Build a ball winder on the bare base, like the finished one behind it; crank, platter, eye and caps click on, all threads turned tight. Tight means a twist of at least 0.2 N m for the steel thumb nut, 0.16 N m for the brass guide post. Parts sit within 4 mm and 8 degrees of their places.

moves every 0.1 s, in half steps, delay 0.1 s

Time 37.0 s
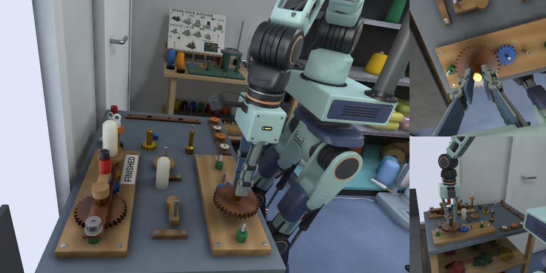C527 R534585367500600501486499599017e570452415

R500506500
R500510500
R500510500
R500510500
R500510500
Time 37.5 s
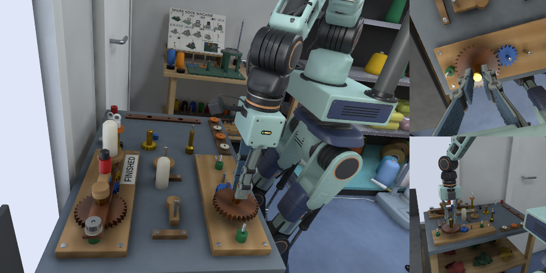C527 R534588367500600501486499599017e569453414

R500510500
R500510500
R500508500
R500508500
R500510500
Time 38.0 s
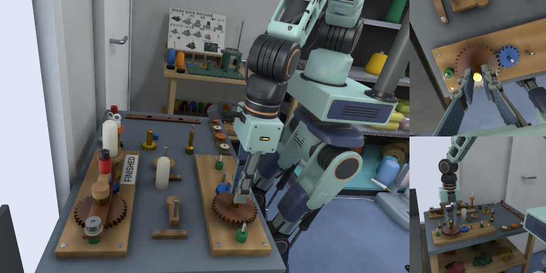C527 R534591367500600501486499599017e569455413

R500510500
R500510500
R500510500
R500508500
R500504500
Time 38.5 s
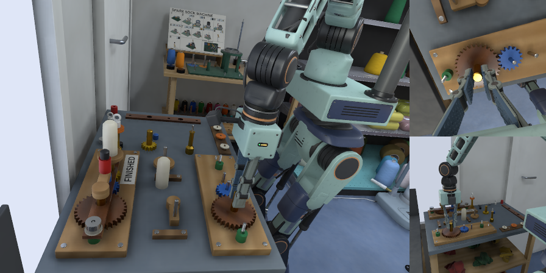C527 R534594367500600501486499599017e568457412

hold
hold
R500502500500500500511
hold
hold
hold
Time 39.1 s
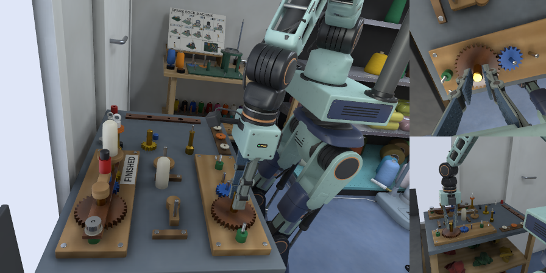C527 R534594367500600501486499599028e568457412

hold
hold
R500474500
R499444502
R493426512
R481426526
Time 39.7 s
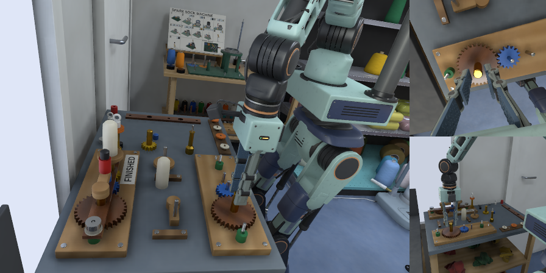C527 R534586367500600500486500599028e570450417

R460452546
R441478568
R434496575
R433500577
R434500575
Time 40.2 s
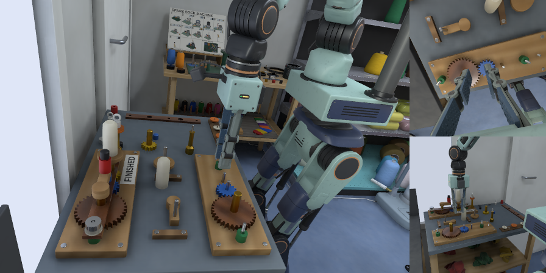C527 R521577383501600500486500599028e565446428

R434500575500500500503
R433500577
R436500576
R434500575
R434502575
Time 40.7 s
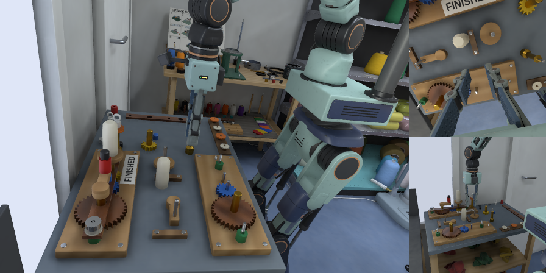C527 R503577404501600500486500599031e555446438

R436506576
R434508575
R437512574
R437518574
R443532569
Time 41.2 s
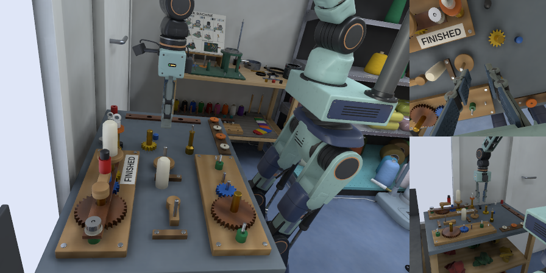C527 R485579424501600500486501599031e545452447

R450542555
R470544533
R487540515
R496524502
hold
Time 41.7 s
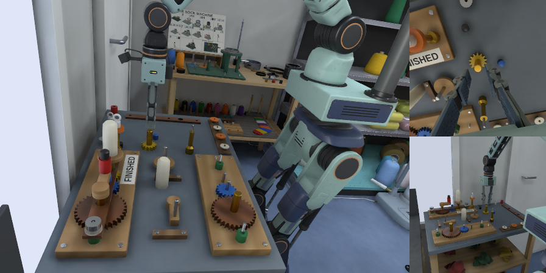C527 R476590435501600500486501599031e537460451

R500500500
hold
R500502500
R501518498
R501536498
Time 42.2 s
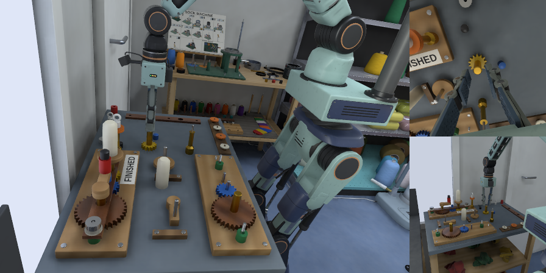C527 R476591435501600500486500599031e536460450

R500542500
R498534499
R500520500
hold
hold
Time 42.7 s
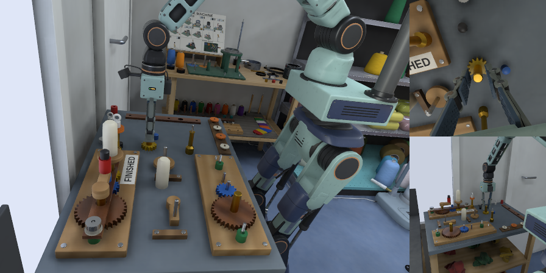C527 R476599435501600500486500599031e533465450

R502500501502500501476
R500500500
hold
hold
hold
